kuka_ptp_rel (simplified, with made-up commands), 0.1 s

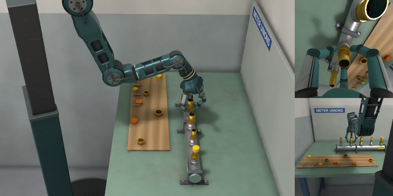R joints 13 12 94 -12 -68 -162, 499 -122 930, 0 0 -100, -86 52 0, 38, tips 0 -28 152, 24 14 153, -23 13 153. Torso joints 811. Base. Camera -159 -1288 1960, 29 75 -60, 93 -36 0

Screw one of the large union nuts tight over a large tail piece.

PTP_REL {A1 -1.77, A2 0.74, A3 -1.27, A4 -7.55, A5 -3.17, A6 12.23}
GRIP(34.1)
SET_thumb({thumb_x 0.0, thumb_y 2.5, thumb_z -1.1})
SET_index({index_x -1.8, index_y -1.5, index_z -0.9})
SET_middle({middle_x 0.8, middle_y -0.6, middle_z -1.5})
